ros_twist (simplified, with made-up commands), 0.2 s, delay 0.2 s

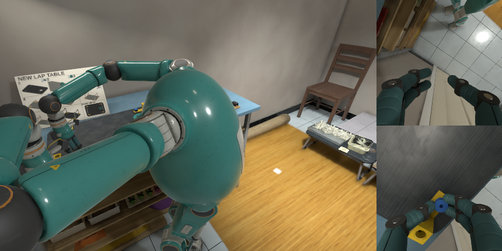R 493 32 897, -3 -1 -100, -98 18 3, 12, tips 0 -14 145, 12 14 146, -12 16 146. L 307 316 1016, 0 -1 -100, -94 34 -1, 27, tips 0 23 145, 12 -21 147, -12 -21 147. Base. Camera -116 626 1466, 13 -83 -54, -99 -15 -1

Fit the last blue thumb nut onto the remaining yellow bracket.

right_twist: {linear: {x: 0.000, y: 0.000, z: -0.010}, angular: {x: 0.08, y: -0.09, z: -1.45}}
right_gripper: {position: 0.000}
right_thumb: {thumb_x: 0.000, thumb_y: 0.000, thumb_z: 0.000}
right_index: {index_x: 0.000, index_y: 0.000, index_z: 0.000}
right_middle: {middle_x: 0.000, middle_y: 0.000, middle_z: 0.000}
left_twist: {linear: {x: 0.000, y: 0.000, z: 0.000}, angular: {x: 0.00, y: 0.00, z: 0.00}}
left_gripper: {position: 0.027}
left_thumb: {thumb_x: 0.000, thumb_y: 0.000, thumb_z: 0.000}
left_index: {index_x: 0.000, index_y: 0.000, index_z: 0.000}
left_middle: {middle_x: 0.000, middle_y: 0.000, middle_z: 0.000}
cmd_vel: {linear: {x: 0.000, y: 0.000}, angular: {z: 0.00}}
